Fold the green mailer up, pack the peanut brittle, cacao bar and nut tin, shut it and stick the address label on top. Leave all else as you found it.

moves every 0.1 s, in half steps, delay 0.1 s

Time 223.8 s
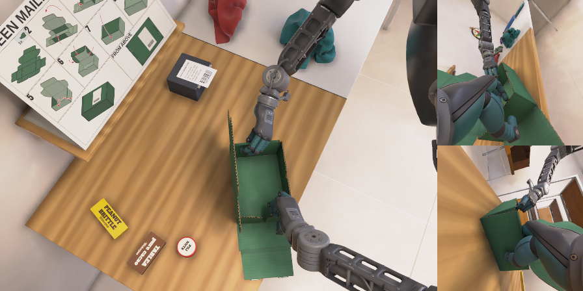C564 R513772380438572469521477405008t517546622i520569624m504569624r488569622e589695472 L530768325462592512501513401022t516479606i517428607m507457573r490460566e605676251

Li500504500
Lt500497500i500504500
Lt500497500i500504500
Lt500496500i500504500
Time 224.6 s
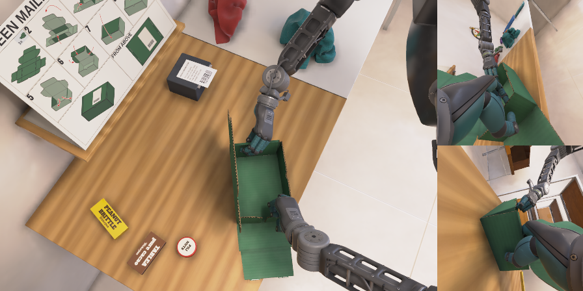C564 R513772380438572469521477405008t517546622i520569624m504569624r488569622e589695472 L530768325462592512501513401008t517471606i518439607m507457573r490460566e605676251

Lt501497500i501505500
Lt501497500i501505500
Lt500502500i500505500
Li500505500
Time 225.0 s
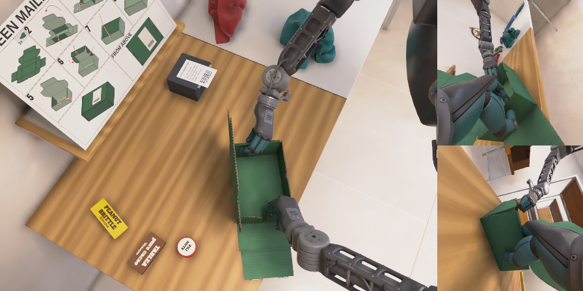C564 R513772380438572468521477405008t517546622i520569624m504569624r488569622e589695472 L530768325462592512501513401001t518467607i519445608m507457573r490460566e605676251

Lt500498499i500501499
Lt501490496i501505496m500500499r500499499
Lt502484493i503510492m500500497r500500497
Lt502482490i503514490
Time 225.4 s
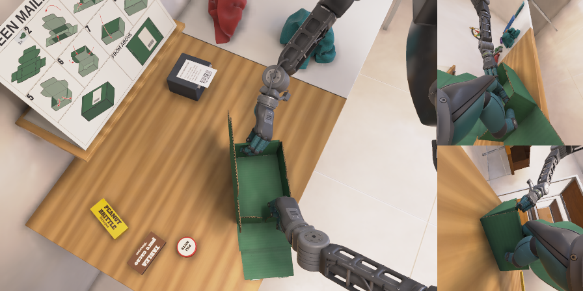C564 R513772380438572468521476405008t517546622i520569624m504569624r488569622e589695472 L530769325462592512501513401000t518465605i519449606m507456572r490460565e605676251

Li503513492m500500497r500500497
Lt502483490i503514491m500500497r500500497
Lm500500497
Lm500500497r500499497
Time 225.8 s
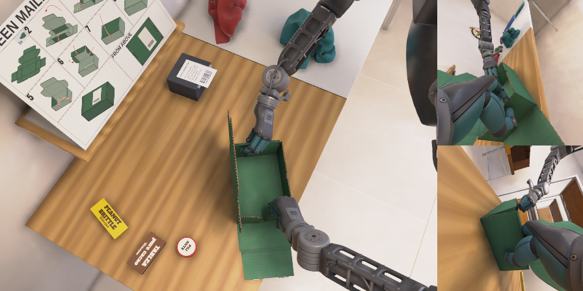C564 R513772380438572468521476405008t517546622i520569624m504569624r488569622e589695471 L530768325462592512501513401000t518463606i520449606m507456568r490460561e605676251

Lm500500497r500499497
hold
Lm500500497r500499498
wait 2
Lm500499499r500499499
hold
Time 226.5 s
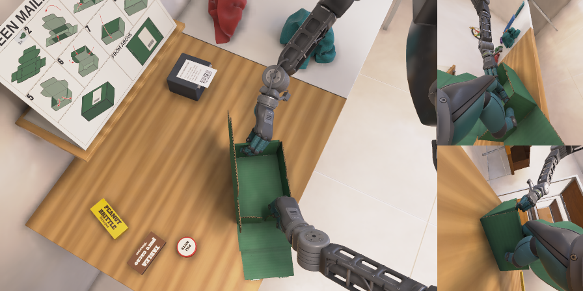C564 R513772380438572468521476405008t517546622i520569624m504569624r488569622e589695471 L530768325462592512501513401000t518463606i520449606m507456563r490458557e605676251

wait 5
L501504498
L498506499
L494508498
L491512497
L489514496
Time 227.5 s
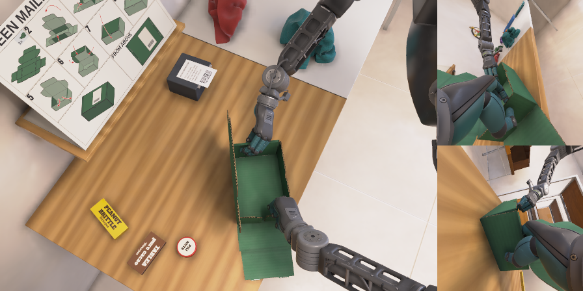C564 R513772380438572468521476405008t517546622i520569624m504569624r488569622e589695471 L529769325462592512501513401000t518463606i520449606m507455563r490457556e605677252

L492516497
L494516498
L495516496
hold
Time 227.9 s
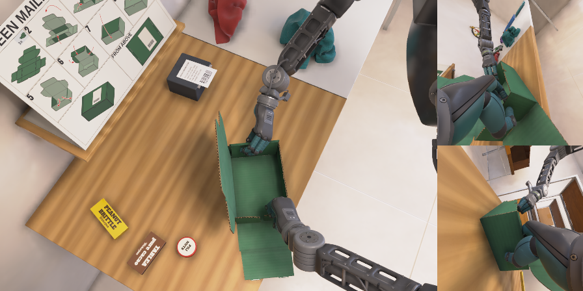C564 R513772380438572468521476405008t517546622i520569624m504569624r488569622e589695471 L528771325462592512501513401000t518462604i519448607m507455563r490457556e604678253

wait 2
R501520503
R501524503
R501530503
R501532503
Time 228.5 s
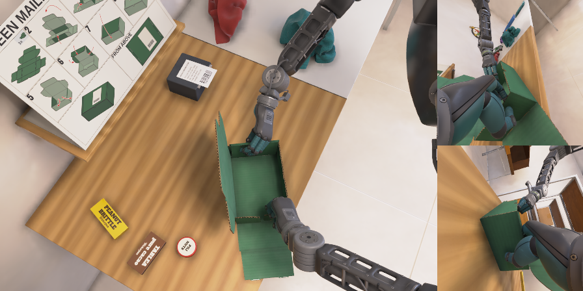C564 R513772380438572468521476405008t517546622i520569624m504569624r488569622e589695471 L528771325462592512501513401000t518462603i519447607m507455563r490457556e604679253

R503532503
R503532503r500496499
hold
hold
R505534504t503521489i501489498m500497499
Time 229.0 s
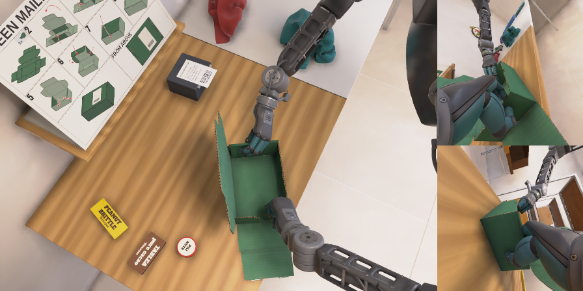C564 R513772380438572468520475405008t515546622i520569624m504569624r488569622e589695471 L527771325462592512501513401000t518462603i519447607m507455563r490457556e604679253

Rt502518492i501492499m500498500r500497499
R505536504t502515494i501493500m500499500
R505538504t502513495i501494500
R506540506t503512495i501494499
R506540506t503512495i501495499m501500500
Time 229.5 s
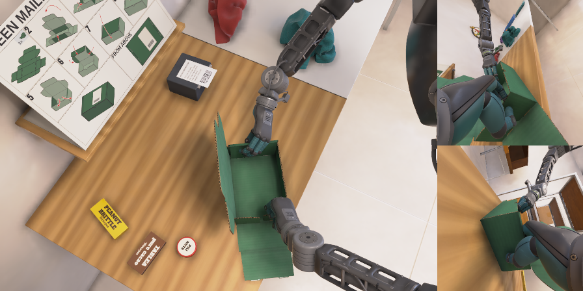C564 R512773380439573469519475405009t513545622i520570624m504570624r487569622e589695470 L527771325462592512501513401000t518462603i519447607m507455563r490457556e604679253

Rt504512496
Rt504512496i501496500
Rt505512496i501497500
hold
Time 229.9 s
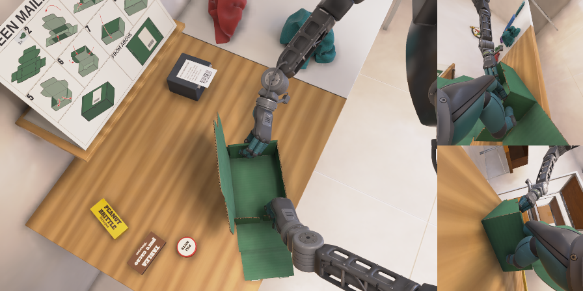C564 R512774379439573469518475405011t511543623i520569624m505569624r487568621e589695470 L527771325462592512501513401000t518462603i519447607m507455563r490457556e604679253

Rt504509497i500497500r500499500
R509526511t501503499i500499500
R509518511t500499500i500501500m500501500r500501500
R507508511t500497500i500503500m500503500r500503500
R507498511502494507500m500499500
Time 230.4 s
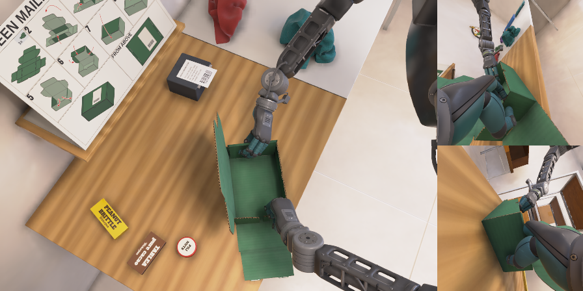C564 R512774379439573470519476405013t511542623i520570624m505570624r487569622e588695470 L527771324462592512501513401000t518462603i519447607m507455563r490457556e604679253

R504494506506494496500m500496500r500501500
R499492502510496482500m500493500r500496500
R492490497512500477500i500499500
R491490495513502473500i500498500m500494499
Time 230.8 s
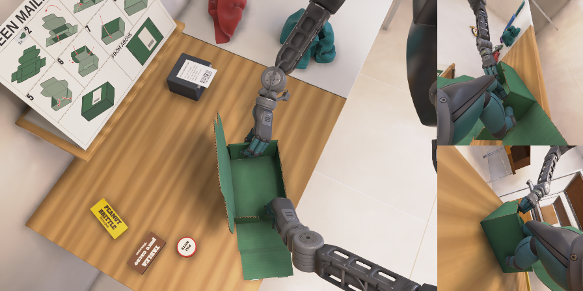C564 R513773379442576471520479404017t511540623i520573624m505570625r487571622e580690474 L527771325462592512501513401000t517462603i519447607m507455563r490457556e604679253

R492494497514502471500i500495500m500494499
R492496499517504470500t500502500i500493500m500495499
R496498499519504470500i500492499m500495498
R496500501519504470500t500503499
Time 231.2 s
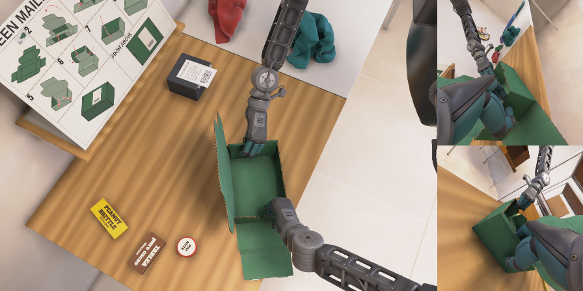C564 R513772378459589479515484402015t511538624i520570624m505566625r487567622e558674472 L527771325462592512501513401000t517462603i519447607m507455563r490457556e604679253

R497504501520504471500
R500506500520504473500t500503499
R500508500520504473500t501503499i500498500e466470446
R504510499522504474500i500498500e478486452
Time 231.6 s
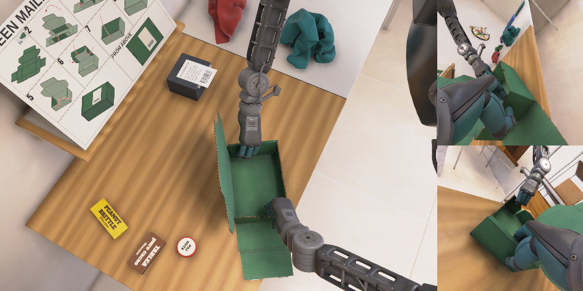C564 R513772378481598494509495401010t511539623i520564624m505564624r487567622e543660461 L527771325462592512501513401000t517462603i519447607m507455563r490457556e604679253

R504512499520502477500t501503499i500497500
R504516499517502482500m500498500e496508467
R504520501511502491500e501514477
R506522502507500498500t501504499i501497499m500499500e503514484
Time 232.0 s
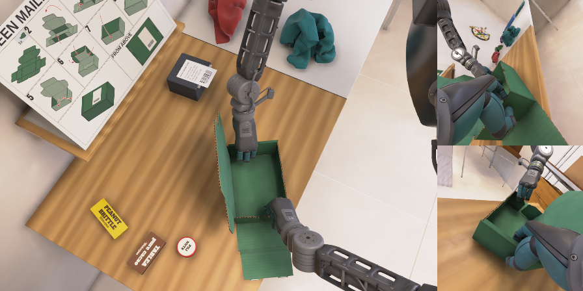C564 R514774377498600507508507401010t511539623i520564624m505564624r487567622e540659452 L527771325462592512501513401000t517462603i519447607m507455563r490457556e604679253

Re503510492
R503508503502500501500
Ri500496499
Rt502505499
